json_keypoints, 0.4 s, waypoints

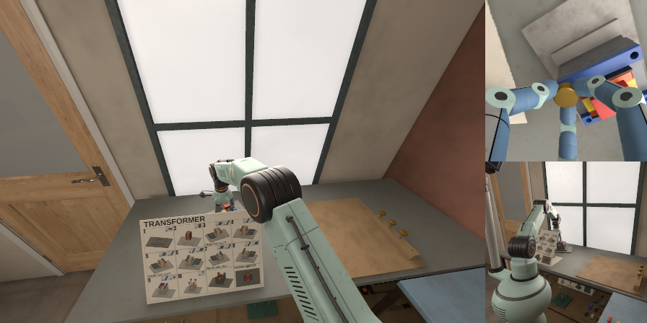R 602 219 103, 0 0 -100, 82 -58 0, 18, tips 0 -17 145, 16 7 146, -12 10 146. Base. Camera 57 198 734, 84 -11 -53, -13 -99 0
{"arm": {"points": [602.4, 219.6, 223.1, 586.5, 230.0, 103.1, 617.3, 208.2, 103.0], "thumb": [0.0, -17.3, 145.5], "index": [15.9, 6.9, 145.9], "middle": [-12.5, 9.9, 145.9]}, "base": [0.0, 0.0, 0.000]}

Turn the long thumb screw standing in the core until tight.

{"arm": {"points": [602.6, 220.5, 224.1, 589.2, 230.5, 104.1, 614.9, 209.5, 104.1], "thumb": [1.0, 4.6, 133.5], "index": [-15.1, -4.1, 125.9], "middle": [12.3, -9.5, 125.9]}}
